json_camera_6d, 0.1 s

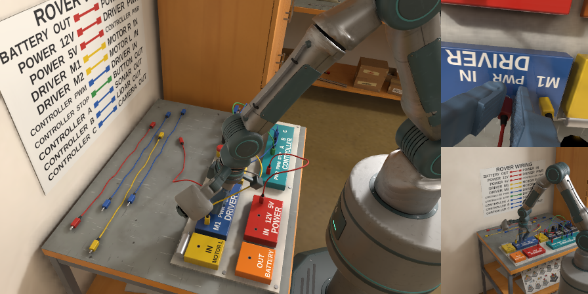R -13 157 853, -23 72 65, -44 52 -73, 11. Base. Camera 726, 5 -76 -65
{"arm": {"position": [-0.013, 0.157, 0.853], "rotation": [0.869, 0.456, -0.194, -0.438, 0.523, -0.732], "gripper": 0.011}, "base": [0.000, 0.000, 0.000]}

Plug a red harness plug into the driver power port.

{"arm": {"position": [-0.012, 0.164, 0.858], "rotation": [0.872, 0.443, -0.206, -0.439, 0.523, -0.731], "gripper": 0.000}, "base": [0.000, 0.000, 0.000]}
